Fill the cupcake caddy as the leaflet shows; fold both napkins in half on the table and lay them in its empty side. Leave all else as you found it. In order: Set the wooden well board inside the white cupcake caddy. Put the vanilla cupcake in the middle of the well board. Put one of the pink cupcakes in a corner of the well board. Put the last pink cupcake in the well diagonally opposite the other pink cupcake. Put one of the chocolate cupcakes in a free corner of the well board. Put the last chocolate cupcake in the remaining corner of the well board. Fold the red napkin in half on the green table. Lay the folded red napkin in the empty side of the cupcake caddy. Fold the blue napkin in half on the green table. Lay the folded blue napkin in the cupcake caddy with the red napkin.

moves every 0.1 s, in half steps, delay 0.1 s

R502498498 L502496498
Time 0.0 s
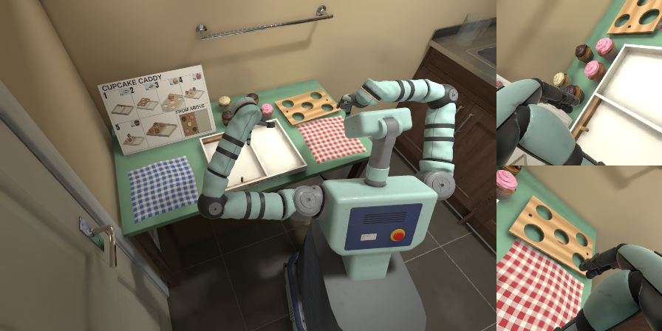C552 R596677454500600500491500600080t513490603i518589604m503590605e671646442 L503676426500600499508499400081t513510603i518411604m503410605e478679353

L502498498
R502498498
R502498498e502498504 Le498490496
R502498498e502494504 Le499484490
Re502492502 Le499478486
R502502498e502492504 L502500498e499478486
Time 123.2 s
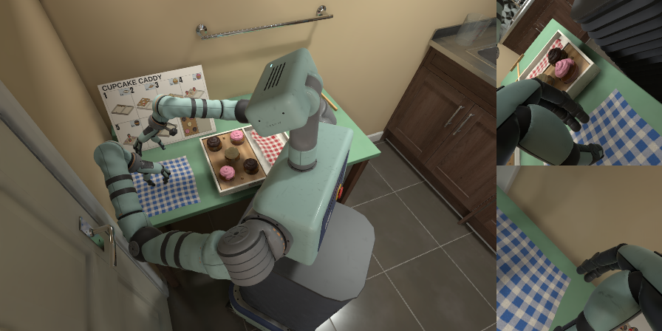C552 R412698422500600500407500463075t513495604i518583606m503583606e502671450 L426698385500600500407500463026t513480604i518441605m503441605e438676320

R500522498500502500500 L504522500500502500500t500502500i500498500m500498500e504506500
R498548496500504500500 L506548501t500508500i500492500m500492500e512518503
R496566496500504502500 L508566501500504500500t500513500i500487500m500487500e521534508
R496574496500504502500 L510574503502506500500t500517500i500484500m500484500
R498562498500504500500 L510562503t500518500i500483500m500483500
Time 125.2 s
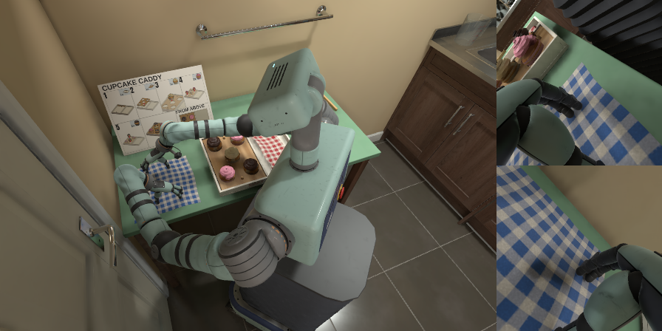C552 R410726421499600499406499467073t512496604i518580606m503583605e504683443 L428727386501600501406501467072t513503605i518420606m503418605e448689323

R502506498t501526501i499486501m501490501 Lt501476501i500514501m500509500
Rt502523499i499487500m500491500 Lt501478500
R502508500500498500500t502521499i500488500m500494500 L502506500t501480499i500510500m500505500
Rt502520498i500489499m500495500 Lt501483498i500508499
R500510500t502520496i500488498m500494499 L500506500500498498500t501484498i500509499m500503500
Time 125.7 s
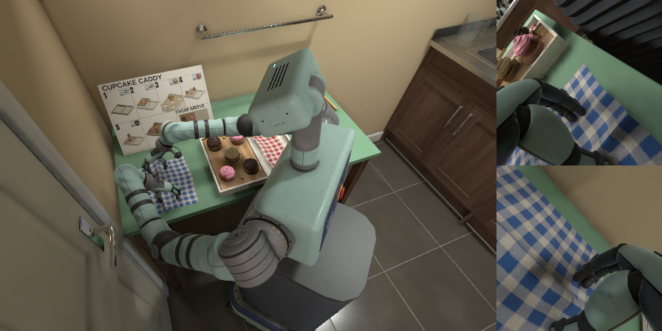C552 R410726421499600500406499466049t512510605i517570606m503572605e504683443 L428727386500600501406500467050t512491606i518429607m503428605e448688323

Rt502520496i500488498m500494499 Lt501484497i500509498m500504499
R500510498t502522495i500488498m500491499 L502506500t502478494i500514497m500512498
R500508498500498502500t501515497i500494499 Lt501483496i500509498m500511499
Rt501508499 Lt501489498i500504500m500507500
Rt500497501i501501500m500499500 L506504501500498498500t501497500i500498501m500501501
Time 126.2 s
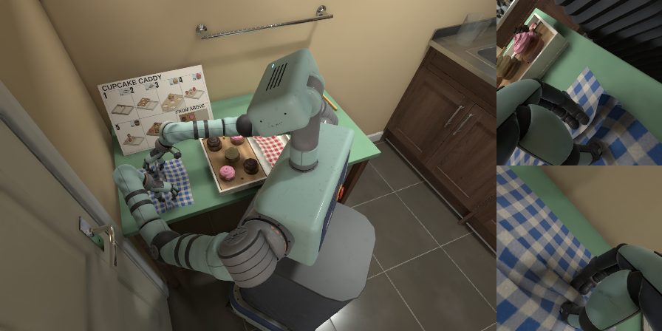C552 R410727421499600500406499465018t513529602i517557604m503561604e504683443 L428727386500600501406501466023t513478603i518445604m503440604e448689323

Rt499491502i501503501m500501501 Lt500502501i500495501m500498501
R506506501t499489502i501505501 Lt500505501i500493501
Rt499491502i501502501m500498501 Lt500503501i500496501m500500501
R504506498500498500500t500491502i501502501 Li500497501
Rt500495502i500500501m500498501 L500504500t500499501i500500501m500502501
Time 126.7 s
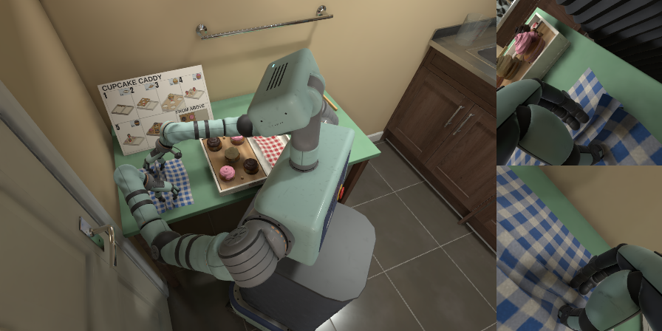C552 R410727421498600500406498465024t513524603i518559605m503562605e504683443 L428727386500600501406501465028t513481604i518441605m503440605e448689323

Ri500501501m500501501 L500506500500498498500t500496500i500502500m500501500
Rt501504499i500496499m501498499 Lt501488497i500507498m500505498
Rt502513496i500490497m501494498 Lt501479494i499513496m500508497
R504508500500498498500t502518494i500486496m501492498 Lt502478493i499512496
L504504500m500504499
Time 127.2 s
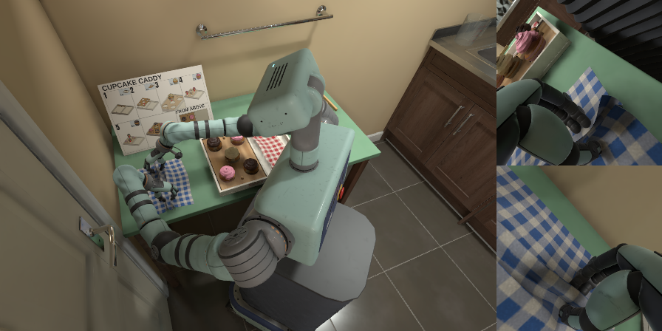C552 R411727421498600500407498464011t513530602i518551603m504557604e504683443 L428728386501600501407501464005t513468601i517453602m503447603e448689323

R502504498m500496500 L502500500500498498500t501489496i500504499m500503500
R504502498500500500500t501507498i500496499m500496500 Li500505499m500503500
Rt501507498i499495499m500496500 L502498500500500498500t501490497m500503500
R506502499498498500500t501508498i499494499m500496500 L502500500500500498500t501490496i500507498m500503500
R504502500498498502500t501509497i499493498m500495500 L502500500500498498500t501489496i500508498m500503500
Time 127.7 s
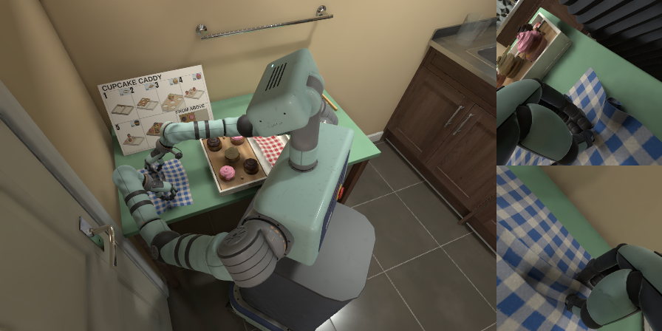C552 R410727421498600499407497464000t513538600i517549603m504552603e505684443 L428727386502600501407503464000t513464601i517453603m503451603e448689323

R504502500i500492498 Lm500503500
Rt502510496i500491497m500496499 L502500500t501489496i500509497m500503500
Ri500490497 L502500500500500498500t502488496m500503500
Rt502511496m500496499 Lt502488495i500510496
Rt502511495 Lt501487495m500503499
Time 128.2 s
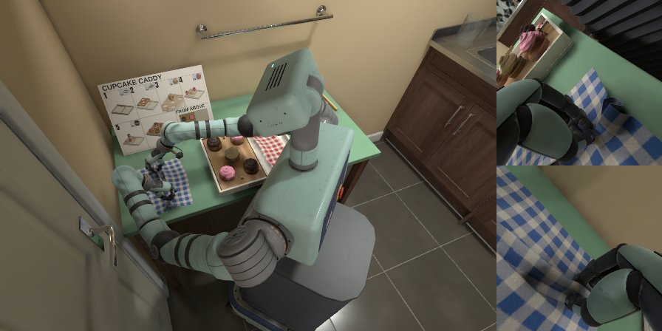C552 R410727421497600498407496463000t513538601i517549604m504550604e505684443 L428727386504600501407504463000t514463602i518453604m503454603e448688324

Rt502512495m500496499 Li499511496
Ri500489496
Rm500495498 Lt501486494i498511496m500503499
hold
Li499512495
Lt502485493m501503499
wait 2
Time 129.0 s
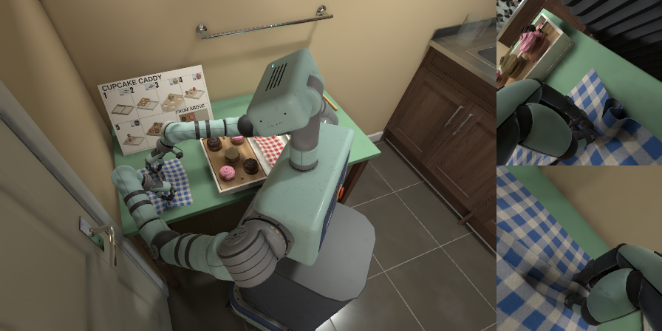C552 R410727421497600498407496463000t513538602i518549604m503550604e505684443 L428727386504600501407504463000t514463602i519454604m504455603e448688324

R504496498 L500482498500502504500
R504488498 L496466496497506506500t501490496i498507497m499500500
Rt501513494 L498472496t500510502i499493501m499489502
Ri499489496 Lt500525504i500482502m500481502
L502494498t501527503i500481501m500484501
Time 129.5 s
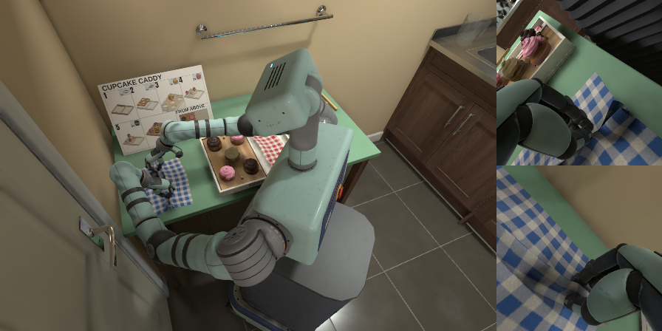C552 R411726421497600498407497463000t513538602i518548604m503550604e505684444 L427723386501600500406501466008t513468603i518449605m503446605e446687323

Lt500520502i500485501m500487501e505500511
Lm500493500
Ri499489495 Li500497500
Rm500495498 Lm500499500
hold
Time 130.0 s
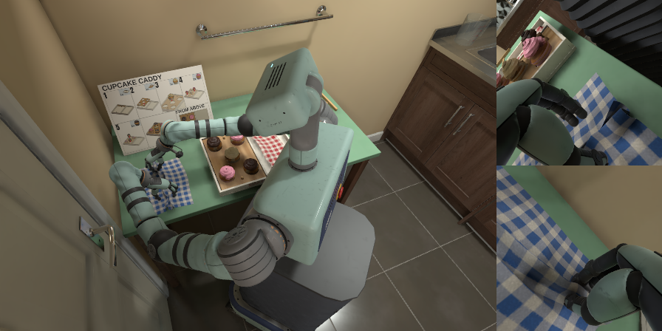C552 R411726421497600498407497463000t513537602i519548604m503550604e505684444 L427723386501600500406501465042t513488605i518434606m503433605e447687323

L502500500t500501500i500498500m500499500
L504510500t500504500i500496500m500496500
Ri498489496 L506520501
L504522498
L502518498t500499500i500501500m500501500
hold
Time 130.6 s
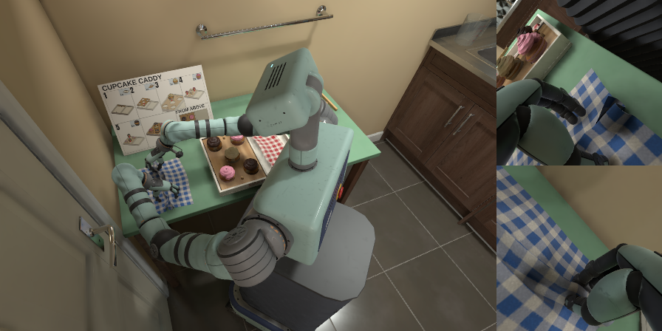C552 R411726421497600498407497463000t513537602i517548605m503549604e505683444 L427727386501600500406501465049t513492605i518430606m503430605e448688324

L502506498t500494500i500503500m500502500
R500498500m501495498 Lt501485498i500508499m500505499
Lt501477496i500513498m500507499
Lt501475496i499514498m500508499
Rt502514493 L504506498t502477495i499513498m500507499
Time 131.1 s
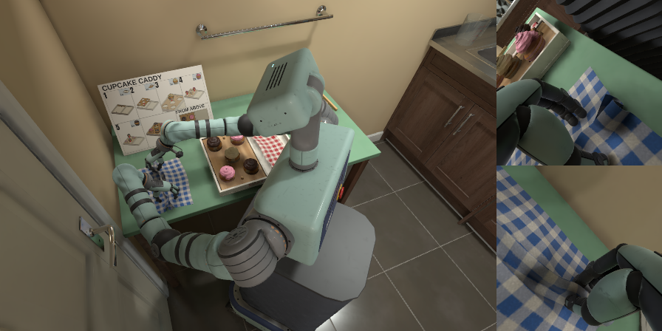C552 R410726421497600498407497463000t513537602i517548605m504549604e505683444 L427727386500600500406501465034t513484604i518438605m503436604e448688325

Lt501483496i500512498m500508499
L500504498500498500500t500493498m500507499
Lt500499501m500505500
Lt500502501m500503500
Lt500502501i499506499
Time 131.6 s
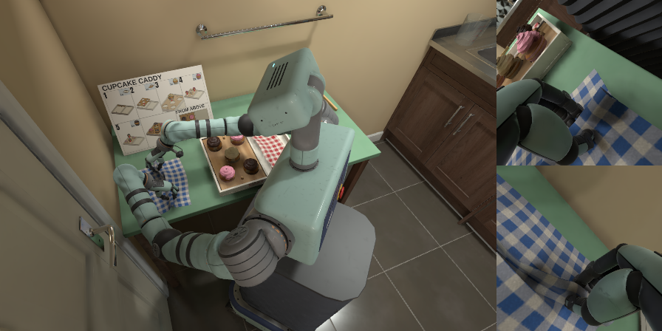C552 R411725421497600498407497463000t513537602i517548605m504549604e505683444 L428727387502600501406502465008t514465600i518444604m503445604e449689325

L498504496500498500500t500500501i499507499m500502500
Lt500496499i499509498m500503500
L496506498t501493498i499512498m500504500
Lt501491496i499513496m500504499
Lt501492497i499514496m500504499
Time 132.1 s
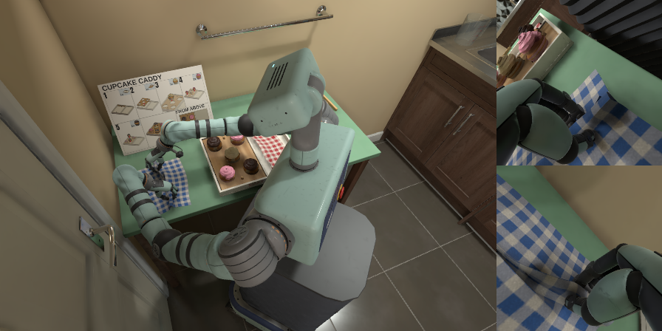C552 R411725421497600499407496463000t513537602i517548605m504549604e505683444 L428727387503600501407503464002t514462600i518446605m503450603e449688325

L496504498t500494498i500514496
L496504498500498500500t500494498m500503499
L498504496t500493497m500504499
L498504496i499513495
L498504496500500500500t500492497m501504499
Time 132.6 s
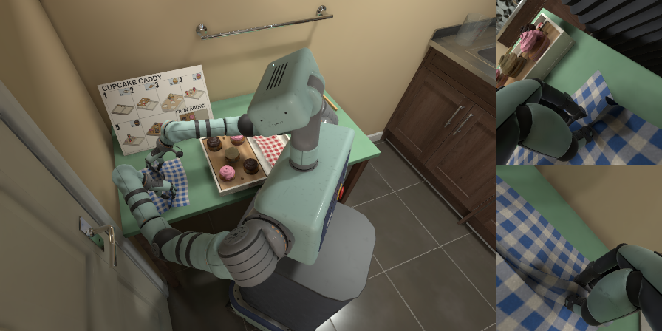C552 R411725421497600498407497463000t513537602i517548605m504549604e505683444 L428727387503600501407503463000t515461600i518449605m503452603e448688325

L498502496i499513496
hold
Lt500491496i499514495m500504498
Lm500504499
Li498514495
hold
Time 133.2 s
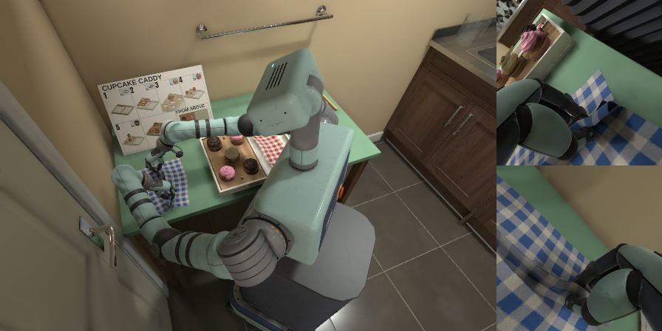C552 R411725421497600498407497463000t513537602i517548605m504549604e505683444 L427727387504600502407504463000t514461601i519449605m504453604e448688325

hold
Lt501490496
Li499515495
L498500498m500504499
R500496500 L500494498i499515494m500504498
R502488500 L500484498t501489495i500515494m500504498
R502480498 L502474496t501488495i500515494m500504498
